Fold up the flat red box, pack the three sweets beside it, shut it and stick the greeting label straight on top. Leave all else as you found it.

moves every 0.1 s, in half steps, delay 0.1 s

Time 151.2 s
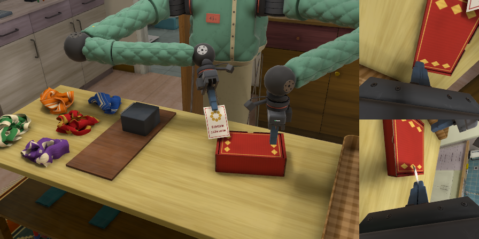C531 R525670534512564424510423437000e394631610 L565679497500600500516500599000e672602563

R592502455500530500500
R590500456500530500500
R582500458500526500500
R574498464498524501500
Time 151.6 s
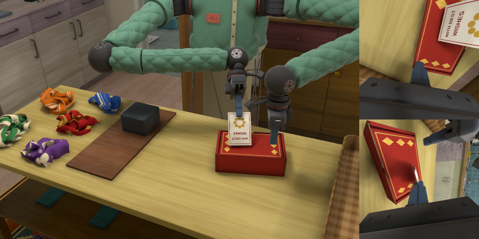C531 R544670524495565424496424436000e420635591 L565679497500600500516500599000e672602563

R547498477498516501500
hold
R498496501
hold
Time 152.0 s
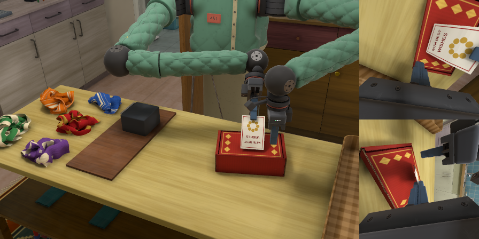C531 R553671519487564424490423437000e436636583 L565679497500600500516500599000e672602563

hold
hold
R497510499
R493522499 L497498503
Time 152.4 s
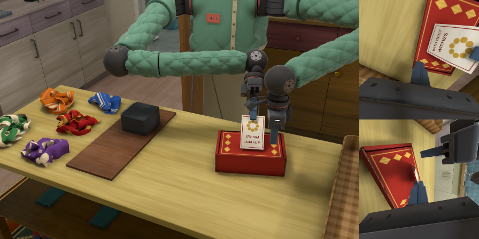C531 R553671519488564424490423437000e436636583 L565679497500600500516500599000e672602563

R493530509499502498500 L482502509
R498530522 L465506516
R501534525e503518503 L458506519
R503538523e504498499 L458508519
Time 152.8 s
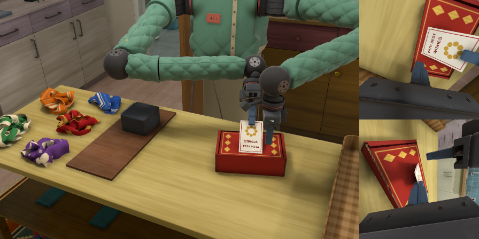C531 R552678521487564424489423437000e435640584 L561680499500600500516500599000e670602562

R502536516e504482494 L459508516
R501532513e505492496 L460510518
R499526507 L464518517
R500518504 L467524515
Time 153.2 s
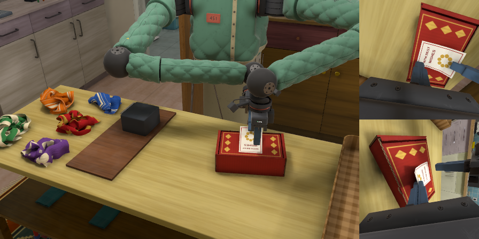C531 R553686524487564424489423437000e436638583 L552683502500600500516500599000e664603559

R499508503 L481518512
hold
L499498503
hold
